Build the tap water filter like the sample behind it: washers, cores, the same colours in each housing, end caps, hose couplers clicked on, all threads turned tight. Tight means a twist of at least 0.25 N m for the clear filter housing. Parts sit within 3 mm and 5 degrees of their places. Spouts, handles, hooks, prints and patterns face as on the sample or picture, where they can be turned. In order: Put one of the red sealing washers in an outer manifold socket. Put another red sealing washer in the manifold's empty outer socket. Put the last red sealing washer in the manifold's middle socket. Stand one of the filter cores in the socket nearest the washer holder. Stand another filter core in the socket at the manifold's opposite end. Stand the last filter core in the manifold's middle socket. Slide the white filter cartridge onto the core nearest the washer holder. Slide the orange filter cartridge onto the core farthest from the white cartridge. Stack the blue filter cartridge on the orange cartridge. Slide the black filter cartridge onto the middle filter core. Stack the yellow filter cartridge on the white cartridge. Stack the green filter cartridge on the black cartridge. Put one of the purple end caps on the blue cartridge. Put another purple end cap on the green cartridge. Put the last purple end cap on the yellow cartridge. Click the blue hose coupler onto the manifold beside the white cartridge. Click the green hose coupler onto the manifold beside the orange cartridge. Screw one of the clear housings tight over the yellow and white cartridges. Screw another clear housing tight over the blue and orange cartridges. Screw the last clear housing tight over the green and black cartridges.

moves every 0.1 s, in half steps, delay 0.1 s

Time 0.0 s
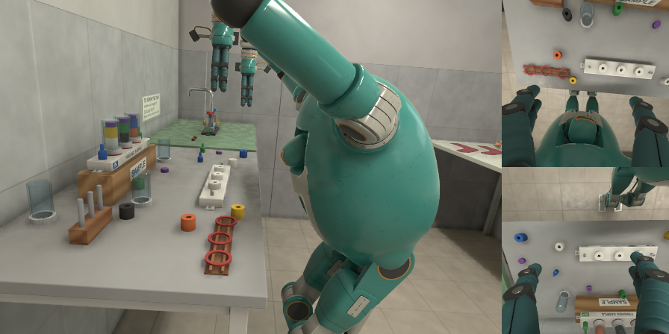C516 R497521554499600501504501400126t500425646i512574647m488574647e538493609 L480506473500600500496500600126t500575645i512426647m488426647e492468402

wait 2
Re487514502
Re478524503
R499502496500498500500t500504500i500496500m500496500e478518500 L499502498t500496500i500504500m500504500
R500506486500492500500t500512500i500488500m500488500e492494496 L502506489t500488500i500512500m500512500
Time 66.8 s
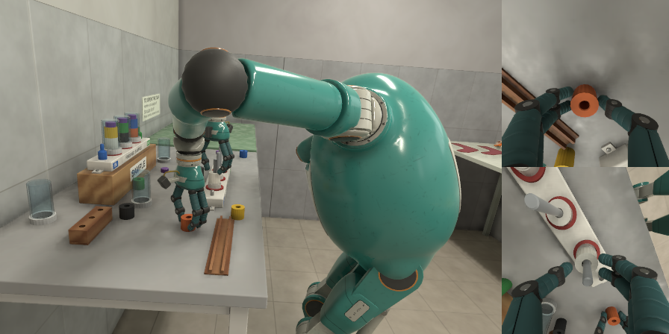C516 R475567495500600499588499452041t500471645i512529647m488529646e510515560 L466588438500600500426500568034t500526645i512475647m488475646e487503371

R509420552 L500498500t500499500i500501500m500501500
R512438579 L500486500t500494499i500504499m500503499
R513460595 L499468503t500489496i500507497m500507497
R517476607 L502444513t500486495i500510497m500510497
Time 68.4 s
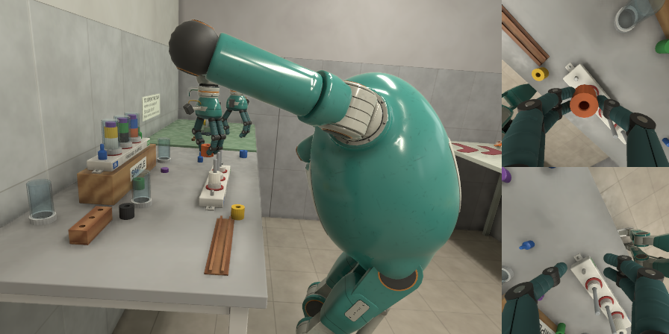C516 R487554572500600499588500453053t500464645i512535647m488535646e554508607 L471552482501600500427500568029t500523645i512477647m488477646e473489410

R517534604 L513482609
R516534603 L513486609
R516538603 L513492609
R518540601 L513496609
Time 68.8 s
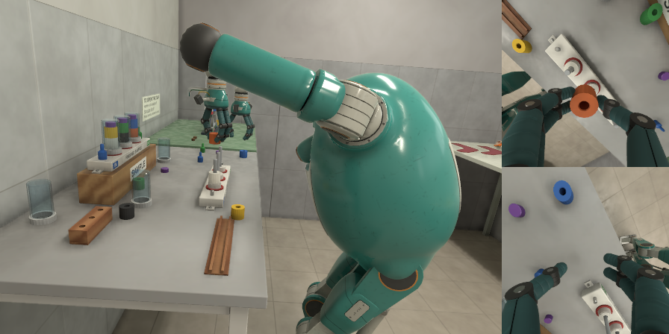C516 R491562597500600499588500453053t500464645i512535647m488535646e564509611 L474547509501600500427501568029t500523645i512477647m488477646e474487434

R518544601 L513500609
R515546591e517508503 L512506603
R515546579e508508502 L511512591
R509538557 L507520565
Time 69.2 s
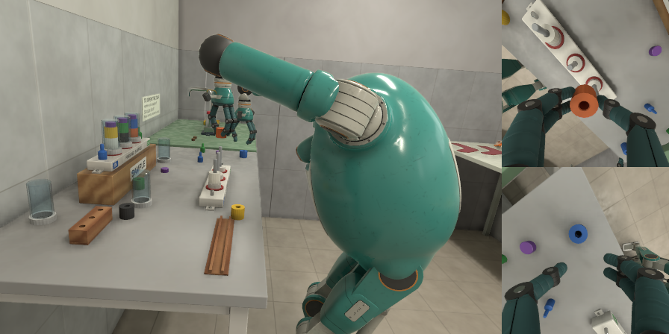C516 R495571619500600499588500453053t500464645i512535647m488535646e569512612 L477547532501600500427501568029t500523645i512477647m488477646e480490457

R504530531 L503522537
R501518512 L500516514
hold
R500500500501500502500 L500500500
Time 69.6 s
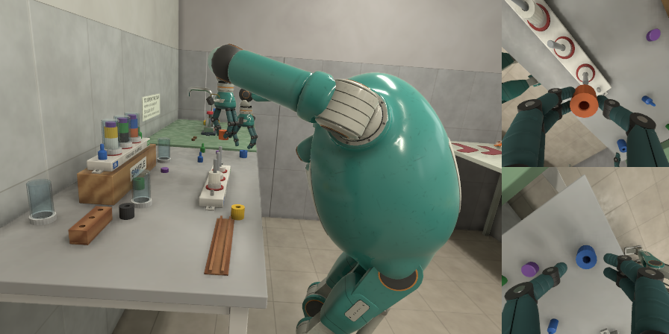C516 R496578627499600499588500452053t500464645i512535647m488535646e569514612 L478550542501600500427501568029t500523645i512477647m488477646e485493467

R502500499
hold
L499502498
L491516489
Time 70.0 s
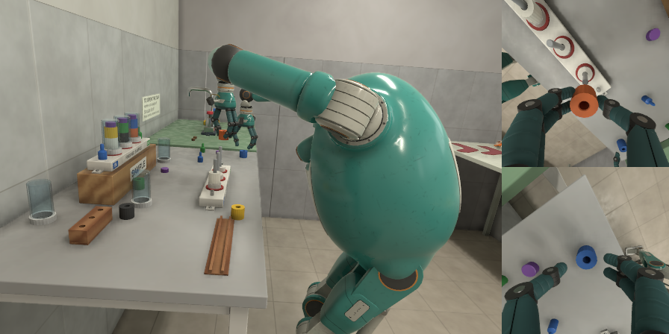C516 R496578627499600500588501452053t500464645i512535647m488535646e569514612 L478551542500600500427500568029t500523645i512477647m488477646e485493467

L483528482
L487528487
L493522497
L500518500
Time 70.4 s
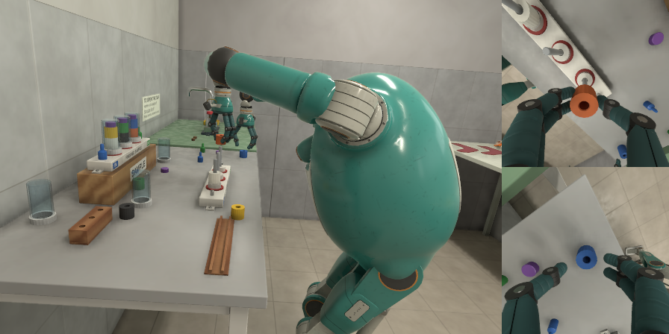C516 R496578627499600500588501452053t500464645i512535647m488535646e569514612 L476554539500600500427500568029t500523645i512477647m488477646e483495464

L501518502
L500526500
L500538500
L502550499
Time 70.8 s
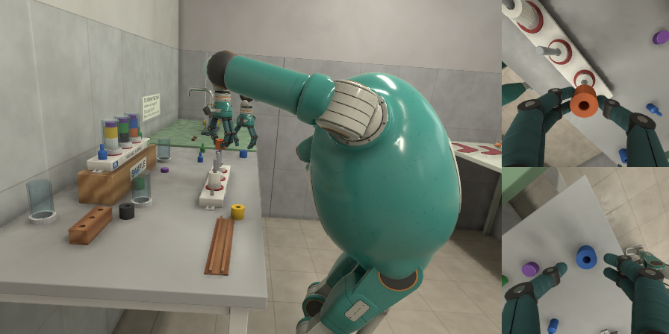C516 R496578627499600500588501452053t500464645i512535647m488535646e569514612 L476560539500600500427500568029t500523645i512477647m488477646e483498465

L502558499
L501558502
L501548502
L500530500
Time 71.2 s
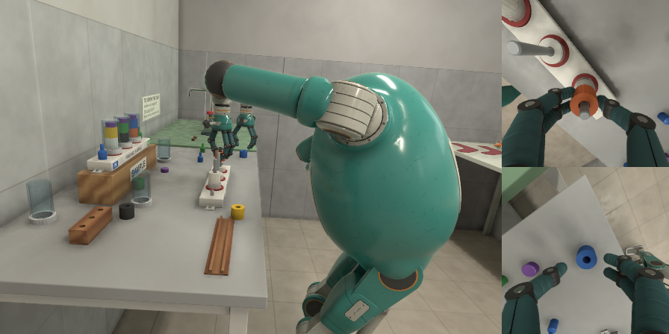C516 R496578627499600500588501452053t500464645i512535647m488535646e569514612 L476570539501600500427500568029t500523645i512477647m488477646e482504465

L500516500
L500508500
hold
hold
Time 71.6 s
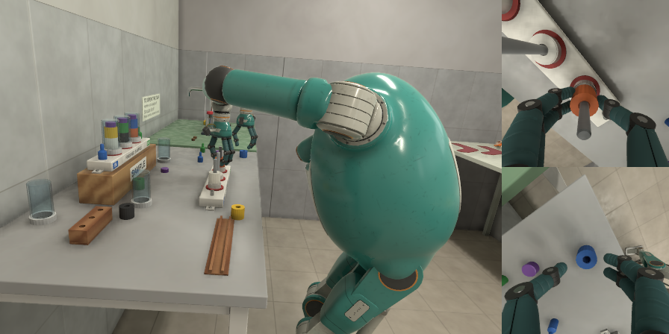C516 R496578627499600500588501452053t500464645i512535647m488535646e569514612 L476576540500600500427500568029t500523645i512478646m488477646e482506465

R500516500t500505500i500495500m500495500 Lt500494499i500505499m500505499
R500530500 L500498500t500499500i500500501m500501500
R500540500t500505500i500495500 L500496500t500501500i500498500m500498500
R500540500t500505500i500495500m500495500 L500492500t500502500i500497500m500497500
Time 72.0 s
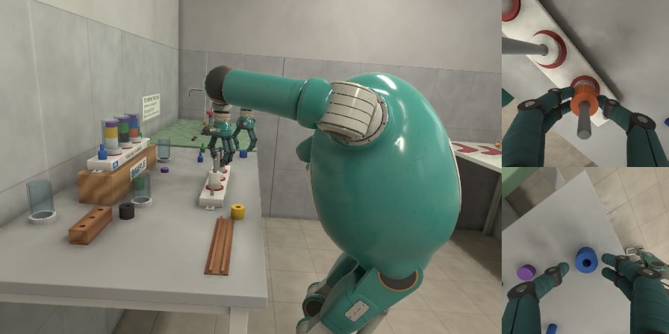C516 R496582627499600500588501452046t500468645i512531647m488531646e569515612 L476576539500600500427500568031t500524646i512476647m488476647e482506465

R500530500t500505500i500495500m500495500 L500482500t500503499i500496499m500496499
R500516500t500505500i500495500 L499468498t500508500i500492500m500493500
Rt500505500i500495500m500496500 L497446495t500510500i500491500m500491500
R500502500t500505500i500495500m500496500 L493426486
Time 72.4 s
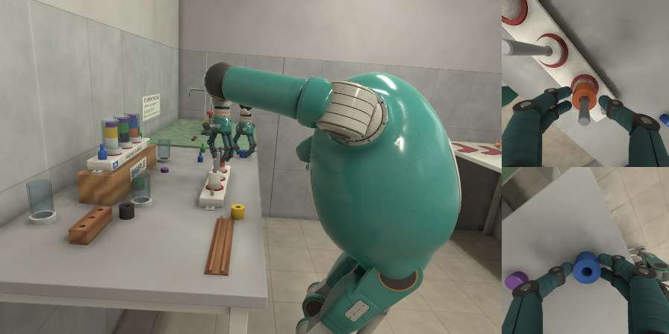C516 R496587627499600500588501452036t500473645i512526647m488527646e569518612 L476572539500600500426500568039t500528645i512472647m488472646e482504465

Rt500505500i500495500m500496500 L482414469
R500498500t500499500i500499500m500496500 L470414452
R499488498t500504499i500496499m500497500 L462424436
R497476492t500510497i500493498m500494499 L457436425
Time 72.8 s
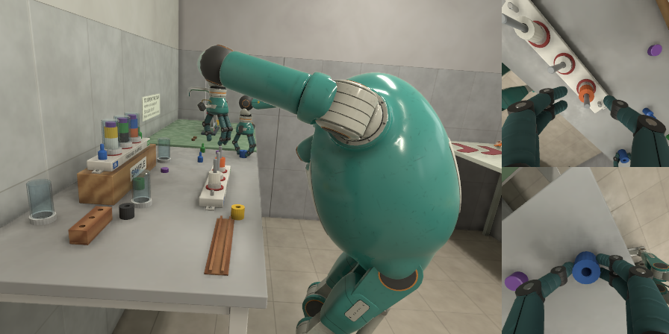C516 R496587627499600500588501452031t500475646i512523647m488523647e569518612 L471553531500600501427500568053t500536645i512466647m488466646e480495458

R491460472t500515495i500490497m500492497 L453448419
R488450450 L449458414e484470422
R482446430t500513496i500489497m500490497 L448468412e487476420
R477444416i500488497 L446476409e487488420
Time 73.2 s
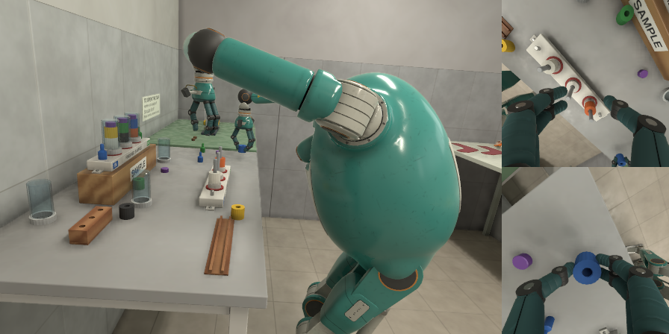C516 R494580621499600500588501452028t500478645i512523647m488523646e569515612 L463543516500600501427500568053t500536645i512466647m488466646e475488442

R477450409499500498500 L447486408
R477452409 L447492408
R476454407 L445498407
R475458406 L445506407
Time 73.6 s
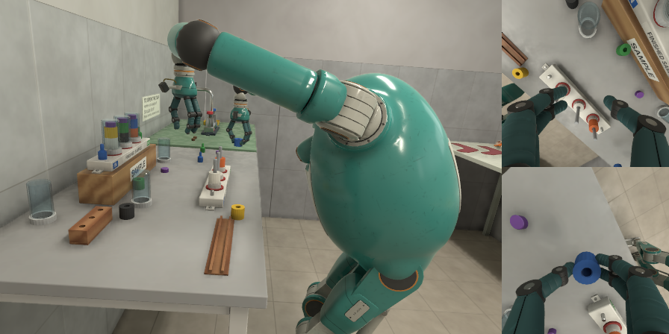C516 R489567600499600500588501452028t500477645i512522647m488523646e564512611 L450539494501600501427500568053t500536645i512466647m488465646e473487424

R475460406e454488482 L447514408
R476460403 L449522409
R476462403 L448530412
R477468405 L449542414
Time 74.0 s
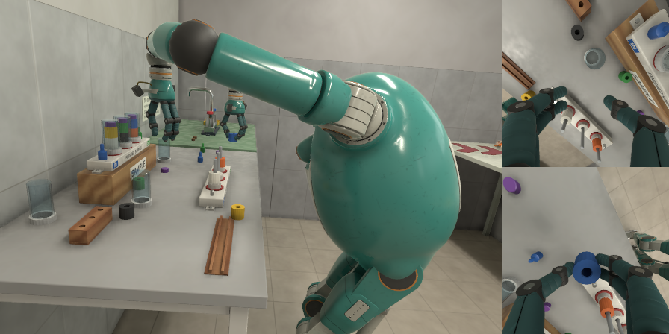C516 R485559582499600500588501452028t500477645i512522647m488523646e555510607 L440541476500600501427500568053t500536645i512466647m488465646e473489409

R474466404 L453550419
R475466401 L457562425
R476470400 L464572435
R476474403 L470582445499500503500
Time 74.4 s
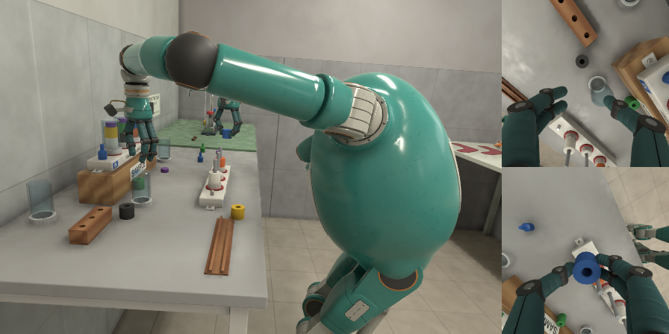C516 R479551558499600500588501452028t500477645i512522647m488523646e542509600 L428554457501600501427500568053t500536645i512466647m488465646e474495398

R477482409 L477588458
R480492417 L484590472
R487504441 L491574487e496526498
R492512467e481500482 L497554495
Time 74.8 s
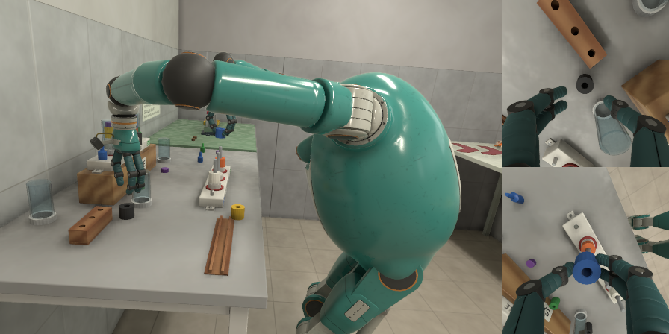C516 R475548539500600500588500453028t500477645i512522647m488523646e529507590 L424573449500600501427500568053t500536645i512466647m488465646e474503393

R497510488 L500528500
R499502496
hold
R500502500
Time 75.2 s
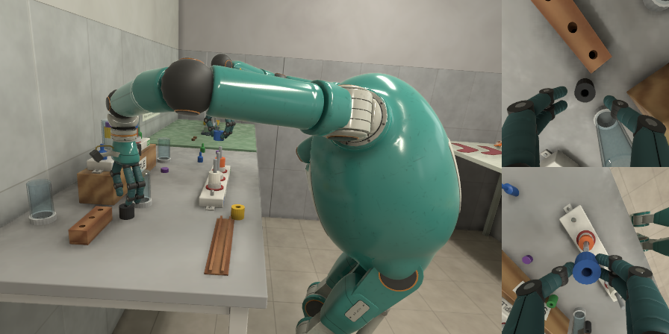C516 R474550537499600500588500452028t500477645i512522647m488523646e527507587 L423578449499600501427499568053t500536645i512466647m488465646e473506394

R499502503
R505516511502500499500
R510528518
R507528514501500497500
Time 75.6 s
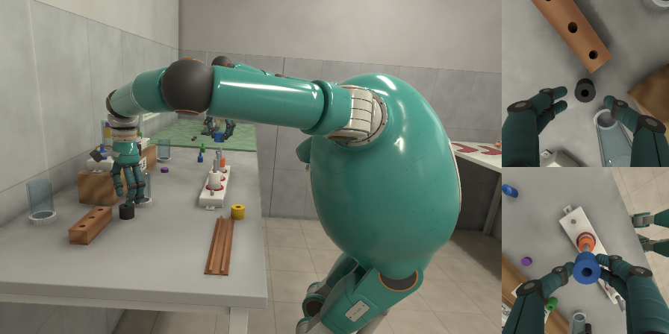C516 R474551537500600500588500452028t500477645i512522647m488523646e527508588 L423578448499600501427499568053t500536645i512466647m488465646e473506394

R502522506
R500518500
R500518500
R501524502
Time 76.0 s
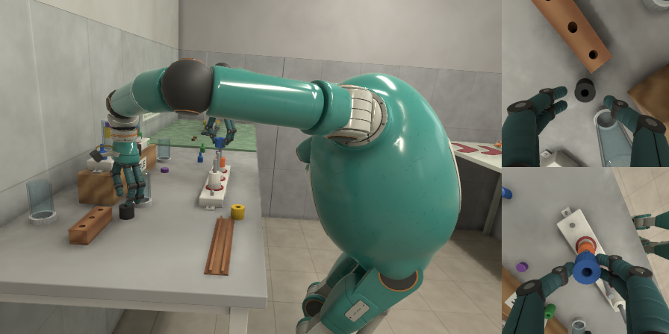C516 R475557539501600500588499452028t500477645i512522647m488523646e528511589 L423578449499600501427499568053t500536645i512466647m488465646e473506394

R503532501
R503538501
R500538500
R500530500
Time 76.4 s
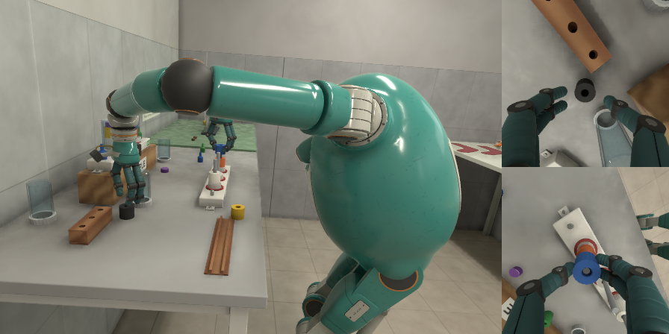C516 R476564540501600500588499452028t500477645i512522647m488523646e529514590 L424578449499600501427499568053t500536645i512466647m488465646e473506394

R500518500
hold
hold
hold
Rt500507498i500494498m500495499 L500516500t500495500i500505500m500505500
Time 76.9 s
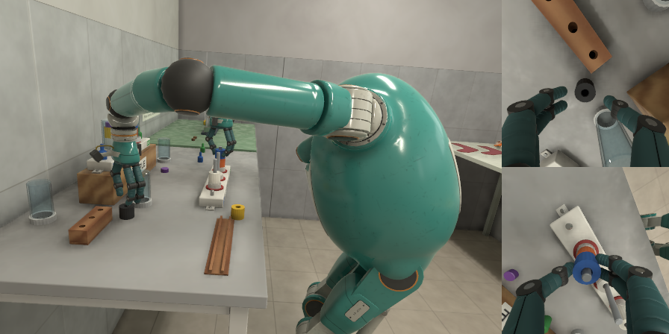C516 R476567540501600500588499452028t500477645i512522647m488523646e529516590 L424578448499600501427499568053t500536645i512466647m488465646e473506394

R500500500t500500501i500499500m500500501 L498530501500502500500
R500498500t500498500i500502500m500502500 L498540501t500495500i500505500
R500494500t500497500i500503500m500503500 L500540500t500495500i500505500m500505500
R500484500t500497499i500504499m500504499 L502530499t500495500i500505500m500505500
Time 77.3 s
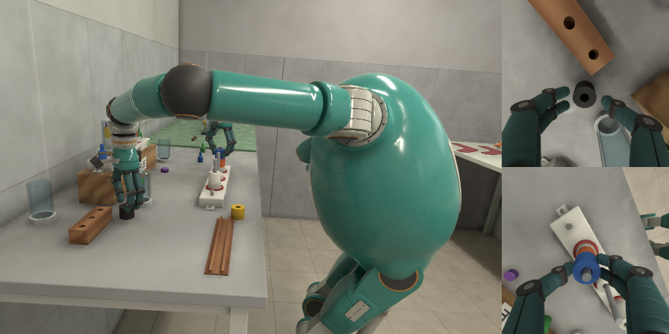C516 R476567540501600500588499452030t500476646i512523647m488524647e529516590 L423583449499600501427499568046t500532645i512469647m488469646e473508394

R498468501t500493500i500508500m500507500 L500516500t500495500i500505500
R499448506m500505500 L500506500500500500500t500495500i500505500m500505500
R500432517t500495500i500504500 L500502500t500495500i500505500m500504500
R500432539 Lt500495500i500505500m500504500
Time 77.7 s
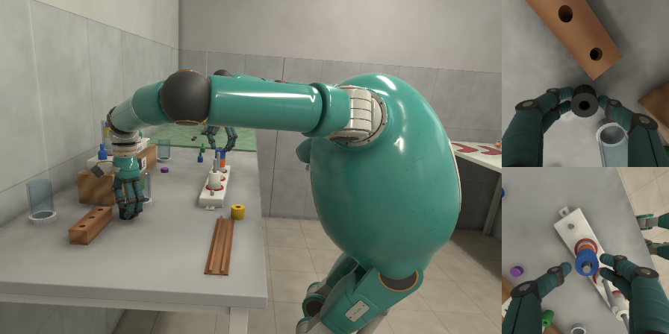C516 R475562540501600500588499452041t500471645i512529647m488529646e529513590 L423588449499600501427499568035t500526645i512475647m488474646e473511395

R501442562m500501500 L500496500t500499500i500502500m500501500
R504466584 L500484500t500494498i500505498m500504499
R503488597501500502500 L500466500t500489496i500509497m500508498
R503508604 L498442501t500486495i500511496m500510497
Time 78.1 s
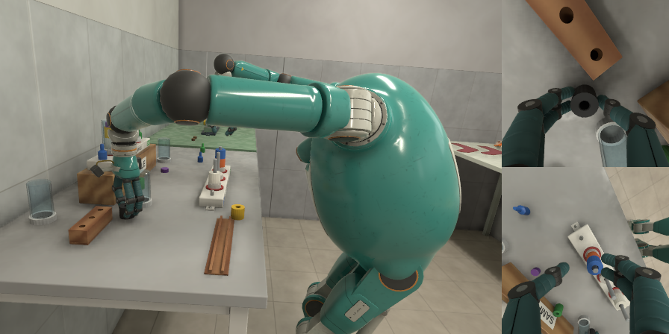C516 R476549550501600500588499452046t500467645i512531647m488531647e534507594 L423588448500600501427499568032t500525646i512476647m488476647e473510395

R504520603 L499420503
R505528593498500501500 L506410508i500511497m500510497
R503528580 L512406518
R501522555 L527416537e505456511
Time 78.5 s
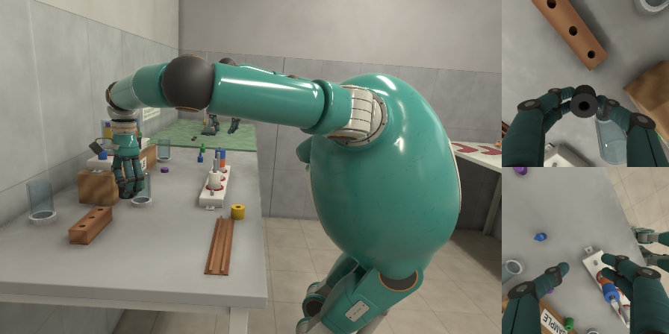C516 R476551571500600500588500452047t500467645i512531647m488531647e544508602 L423574449499600501427499568029t500523645i512477646m488477646e474503393

R501514533 L541428554
R501508516 L553442568
L559454574
L561462580
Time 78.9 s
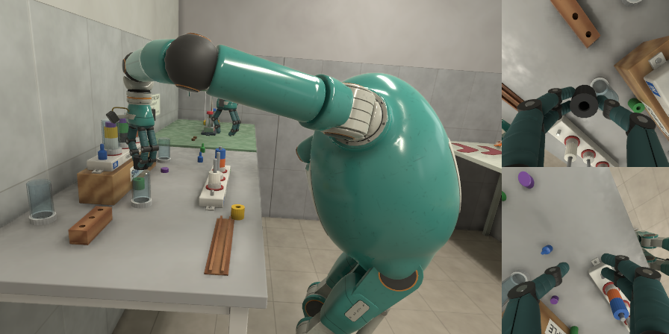C516 R477555582500600499588500452047t500467645i512531647m488531647e547510604 L432555460499600501427499568029t500523645i512477647m488477646e474495397

L561470580
L565474582
L565478582
L566484583e498480562
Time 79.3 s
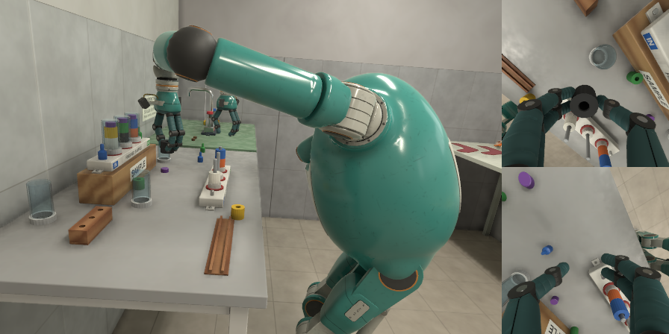C516 R477555582500600500588500452047t500467645i512531647m488531647e547509604 L444549475500600500427500569029t500523645i512477647m488477646e473491407

L563488583
L564490585502500499500
L565496582
L566500583
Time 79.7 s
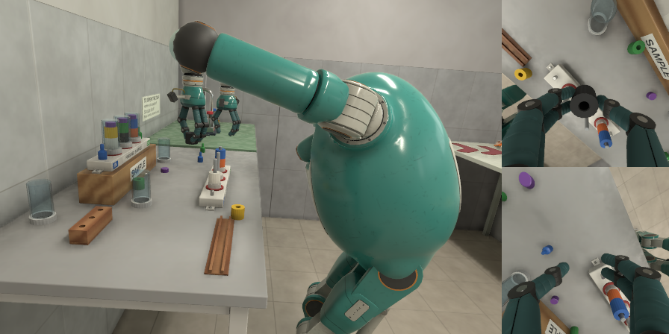C516 R477555582500600500588500452047t500467645i512531647m488531647e547509603 L459545495500600500427500568029t500523645i512477647m488477646e472488421

L565504582
L561510577
L551518565
L535522544
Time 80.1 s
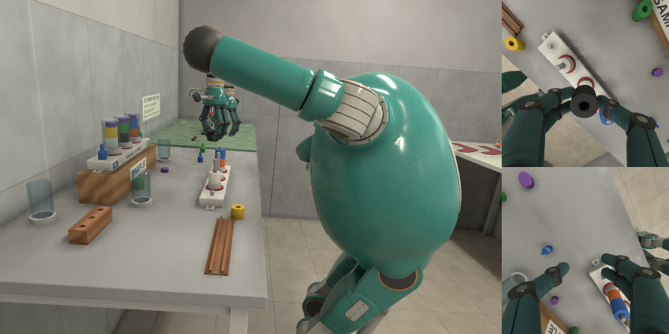C516 R477555582500600500588500452047t500467645i512531647m488531647e547509603 L473546512500600500427500568029t500523645i512477647m488477646e474488437

L520522525
L507516510
hold
L500500500
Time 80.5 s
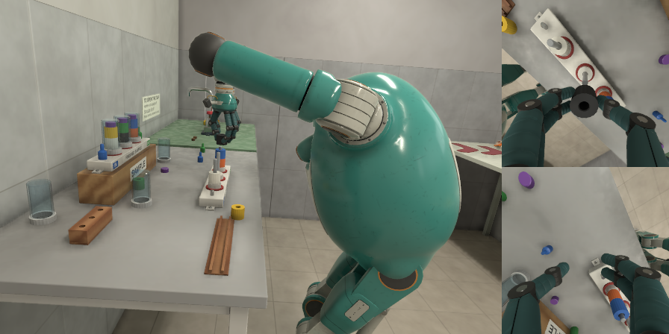C516 R477555582500600500588500452047t500467645i512531647m488531647e547509603 L479550519500600500427500568029t500523645i512477647m488477646e475490444

hold
L499502498
L492514491499500498500
L484528484e493508486
L487528487
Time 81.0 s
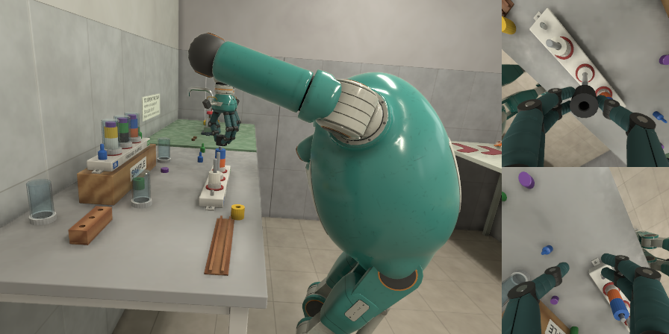C516 R477555582499600500588500452047t500467645i512531647m488531647e547509603 L478552519500600500427500568029t500523645i512477647m488477646e475491443

L497522495
L500516500
L500520500
L500526500
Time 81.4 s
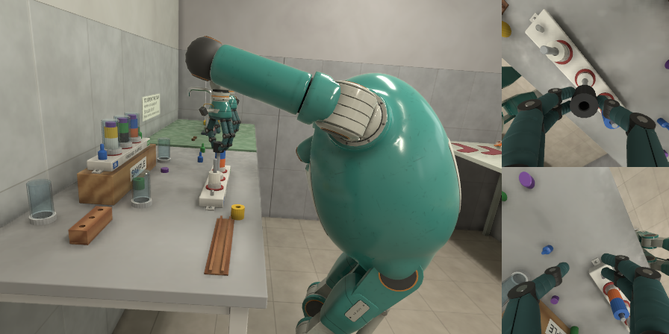C516 R477555582499600500588500452047t500467645i512531647m488531647e547509604 L476557517501600500427500568029t500523645i512477647m488477646e474492442

L500536500
L500550500
L500560500
L499558498
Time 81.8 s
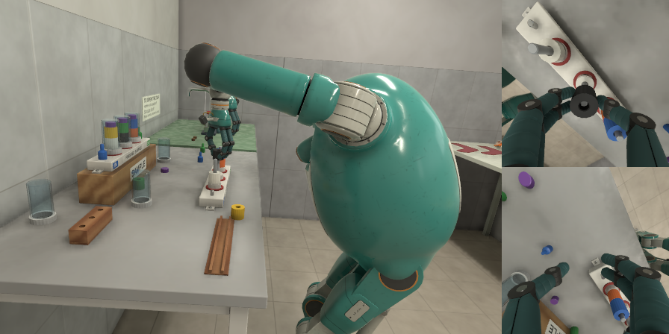C516 R477555582499600500588500452047t500467645i512531647m488531647e547510604 L476565517501600500427501568029t500523645i512477647m488477646e473496443

L499548498
L500532500
L500518500
L500506500
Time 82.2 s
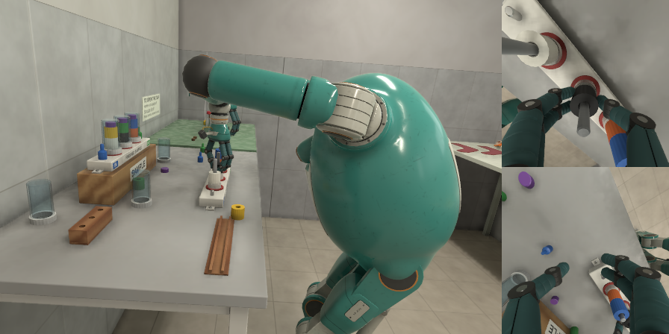C516 R477555582500600500588500452047t500467645i512531647m488531647e547510604 L476575517501600500427501568029t500523645i512477647m488477646e472502443

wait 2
Lt500494499i500505499m500505499
L500498500t500501500i500501500m500501500
L500496500t500501500i500499500m500498500
L500492500t500502500i500497500m500497500
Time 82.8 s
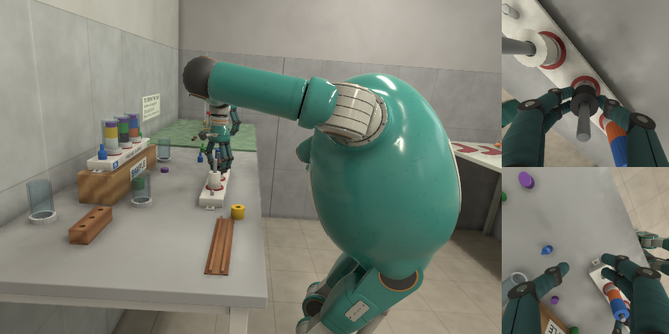C516 R477555582499600500588500452047t500467645i512531647m488531647e547510604 L476576517500600500427500568030t500524646i512477647m488477646e472502443

L500480500t500503500i500496500m500496500
L500466500t500508500i500491500m500492500
L500444500t500509500i500490500m500491500
L499422498t500507500
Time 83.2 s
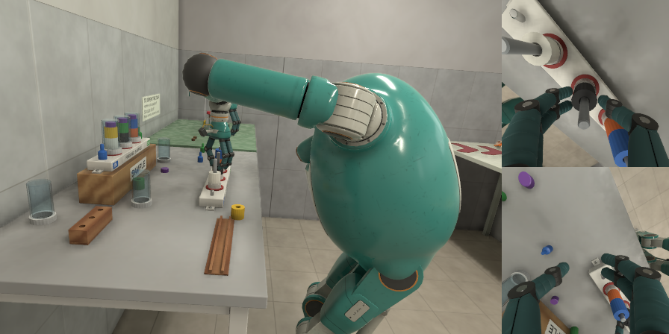C516 R477555582500600500588500452047t500467645i512531647m488531647e547510604 L476573517500600500427500568037t500527646i512474647m488473647e472500443

L503410486500498500500t500504500
L510410469500496500500i500499500
L518432444500494500500
L525456426500494500500e500464428
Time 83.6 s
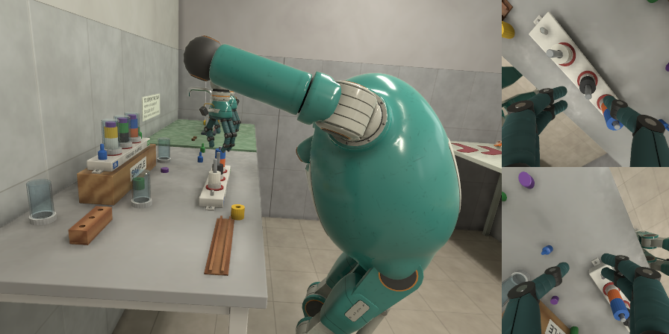C516 R477555582499600500588500452047t500467645i512531647m488531647e547510604 L477554514500600500426500567053t500536646i512465647m488466647e473491438

L529488411499494498500e499476416
L532510404499494498500
L533530403499494498500
L531540407499494498500
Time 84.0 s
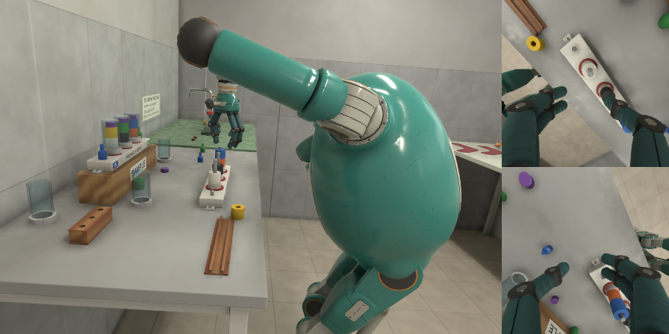C516 R477555582499600500588500452047t500467645i512531647m488531647e547509603 L482549498500600501423500564053t500536646i512465647m488465647e473486421

L532548411499494498500
L531554414500494500500
L529560418498494501500
L527564422498494501500
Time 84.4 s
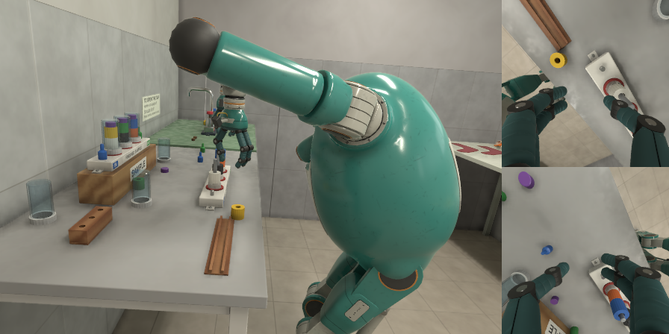C516 R477555582499600500588500452047t500467645i512531647m488531647e547509603 L490560476500600501420500560053t500536646i512465647m488465647e474489403

L524564431499494498500e512524446
L520564441499494498500
L515552461500494500500
L508538480
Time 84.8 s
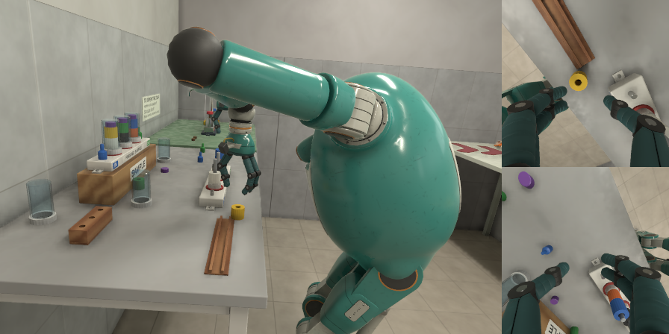C516 R477555582499600500588500452047t500467645i512531647m488531647e547509603 L495574461500600500417500556053t500536646i512465647m488465647e477495391

L503520493
hold
hold
hold
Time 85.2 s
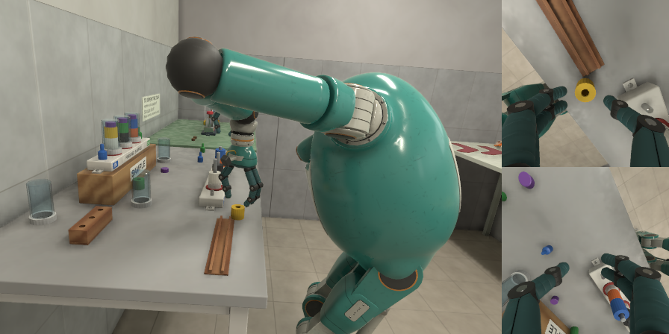C516 R477555582499600500588500452047t500467645i512531647m488531647e547509603 L496579458500600500417500555053t500536646i512465647m488465647e477498389

L498514501t500495500i500505500m500505500
L497530502
L498540501t500495500i500505500m500505500
L500540500t500495500i500506500m500505500
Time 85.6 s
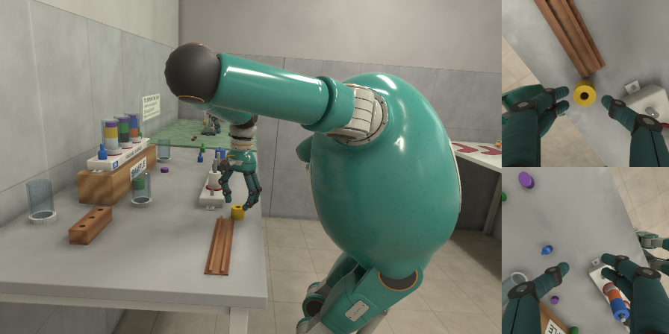C516 R477555582500600500588500452047t500467645i512531647m488531647e547509603 L496583458500600500417500555046t500532646i512469647m488469647e476500390

L502530499t500495500i500506500m500505500
L500516500t500495500i500506500m500505500
L500506500t500495500i500506500m500505500
Lt500495500i500506500m500505500
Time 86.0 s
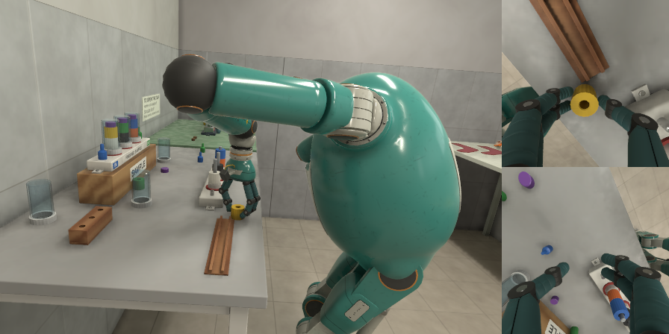C516 R477555582499600500588500452047t500467645i512531647m488531647e547509603 L496588458500600500417500555034t500526646i512475647m488475647e475504391

L500500500t500499500i500501500m500505500
L500498500t500497499i500503499m500501500
L498486501t500492498i500506498m500504499
L498470504t500487496i500510497m500508498e504474502
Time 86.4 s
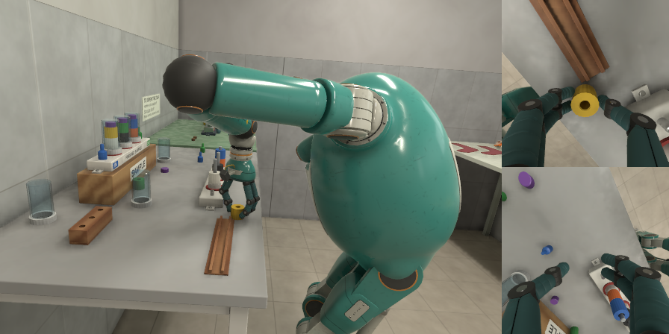C516 R477555582500600500588500452047t500467645i512531647m488531647e547509603 L496588458500600500417500555031t500525646i512477647m488477647e475505391

L493446514t500486495i500511497m500510497
L486428529t500486495i500512496m500511496
L478418546
L471416561
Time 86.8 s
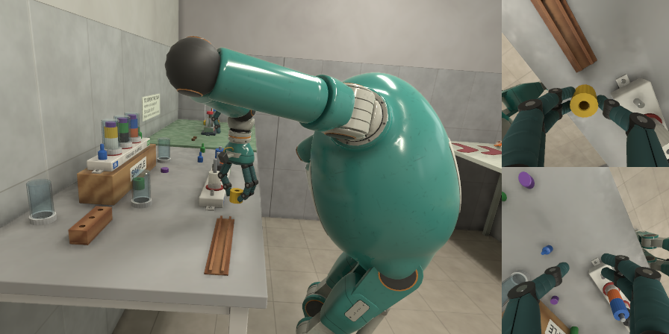C516 R477555582499600500588500452047t500467645i512531647m488531647e547509603 L494575463500600500417500555029t500523645i512478647m488477647e476498392

L466420568
L465424574e495460561
L464432579
L462438583
